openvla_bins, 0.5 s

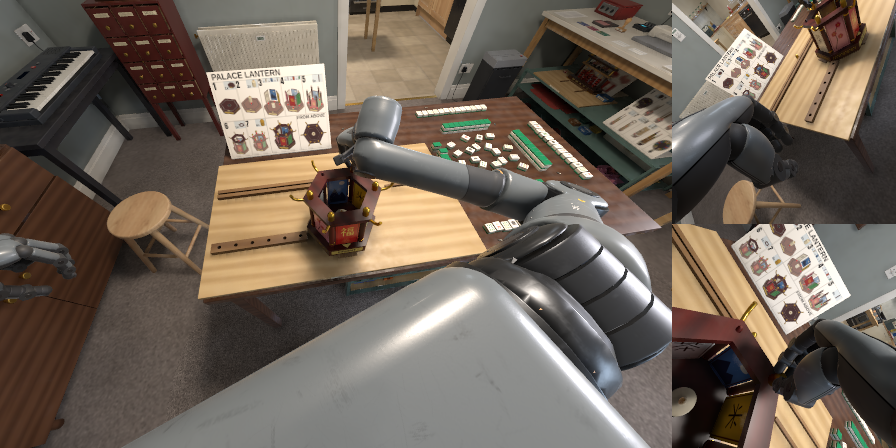R 46 -165 619, 17 45 88, -47 -75 47, 5, tips 16 37 122, 25 58 124, 6 59 125, -14 43 56. L -494 98 390, 0 53 85, -46 75 -47, 20, tips 16 -29 123, 25 -65 124, 6 -65 125, -13 -40 66. Base. Head -27 58. Camera 647, 0 -54 -84

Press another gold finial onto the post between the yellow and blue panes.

128 121 120 128 127 127 39 128 118 130 128 135 129 128 137 130 128 128 128 128 128 128 128 128 128 52 128 128 128 128 128 128 128 128 128 128 128 128 128 128 128 128 128
